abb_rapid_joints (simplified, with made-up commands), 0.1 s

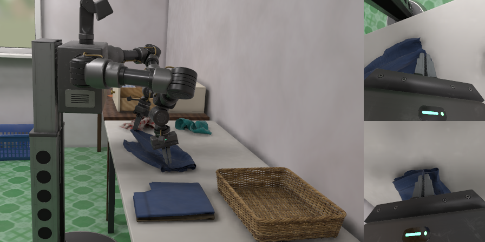R joints 91 22 -119 128 -66 -30 96, 418 -160 53, 23 5 -97, -97 -10 -24, 3. L joints 94 46 -121 137 -63 1 154, 277 269 79, -32 -10 -94, 34 92 -22, 3. Torso joints 712. Base. Camera 246 -1867 666, 12 96 -24, 99 -11 6
T_ROB_R: MoveAbsJ [91.0,21.8,-119.0,127.7,-65.9,-30.1,95.9], v10, fine, tool0;
T_ROB_R: g_MoveTo 3.4;
T_ROB_L: MoveAbsJ [93.8,46.1,-120.6,137.2,-63.3,0.7,154.1], v10, fine, tool0;
T_ROB_L: g_MoveTo 3.1;
Set_torso [711.9];
Set_base [0.0,0.0,0.0];

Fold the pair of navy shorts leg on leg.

T_ROB_R: MoveAbsJ [90.3,21.0,-120.1,127.5,-67.1,-31.3,97.1], v80, fine, tool0;
T_ROB_R: g_MoveTo 3.6;
T_ROB_L: MoveAbsJ [91.6,45.0,-122.1,136.7,-63.6,-0.5,153.1], v150, fine, tool0;
T_ROB_L: g_MoveTo 3.4;
